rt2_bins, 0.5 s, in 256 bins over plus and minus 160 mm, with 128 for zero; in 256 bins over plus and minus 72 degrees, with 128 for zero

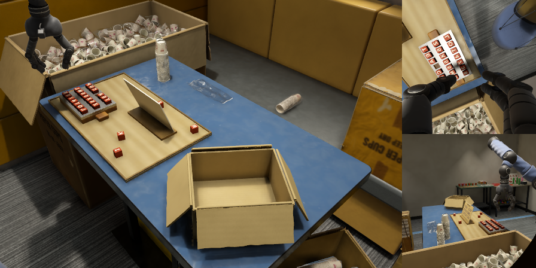R 567 -429 938, 0 4 -100, -36 93 4, 54, tips 0 -39 177, 15 38 178, -15 38 178. Base. Camera -432 -1117 1492, 77 13 -62, 16 -99 0

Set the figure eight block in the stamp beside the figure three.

0 122 123 145 127 128 128 164 128 128 128 128 128 128 128 128 128 128 128 128
